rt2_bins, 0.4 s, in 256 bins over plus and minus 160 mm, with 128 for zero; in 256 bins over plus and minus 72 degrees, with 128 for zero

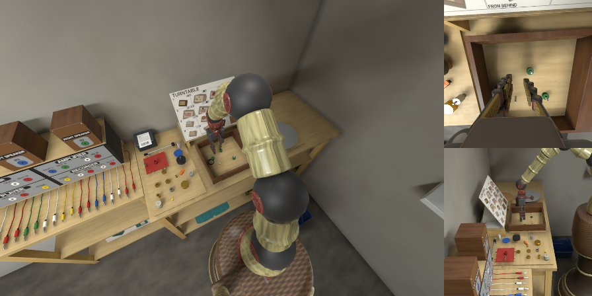R 601 -49 91, 0 0 -100, 3 -100 0, 27. Base. Camera 46 161 899, 54 -24 -80, -41 -91 0

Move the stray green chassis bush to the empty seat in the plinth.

0 123 138 127 128 128 77 202 128 128 128
